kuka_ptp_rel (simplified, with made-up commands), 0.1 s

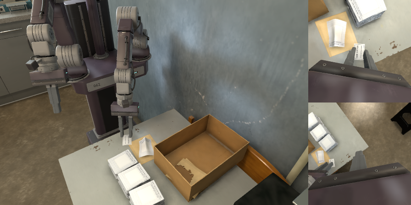R joints 24 -3 120 0 41 0, 385 -333 231, 34 -15 -93, -41 -91 0, 0. L joints -37 45 94 -1 23 1, 463 -110 39, 26 -19 -95, -59 -81 0, 27. Torso joints 557. Camera 1072 -340 726, -66 41 -63, 54 84 -1

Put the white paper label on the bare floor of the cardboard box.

L: PTP_REL {A1 0.02, A2 0.88, A3 0.03, A4 -0.02, A5 -0.91, A6 0.00}
